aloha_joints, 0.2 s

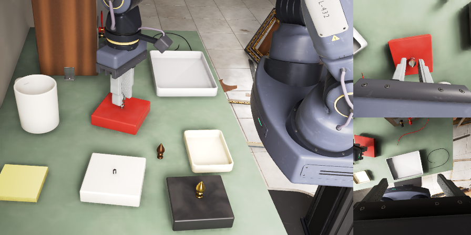R joints -28 20 3 70 -18 100 29, 433 -112 1115, 0 0 -100, 0 -100 0, 110. L joints -17 38 -6 89 -19 59 -6, 508 135 857, 0 0 -100, 48 88 0, 26. Torso joints 418. Camera 432 850 1320, -5 -81 -58, -100 0 9
[-0.294, 0.656, -0.106, 1.552, -0.324, 1.033, -0.110, 0.23, -0.484, 0.348, 0.049, 1.224, -0.323, 1.745, 0.503, 1.00, 0.418]

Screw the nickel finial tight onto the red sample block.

[-0.398, 0.664, -0.257, 1.561, -0.227, 1.003, 0.351, 0.23, -0.484, 0.348, 0.049, 1.225, -0.322, 1.744, 0.503, 1.00, 0.418]
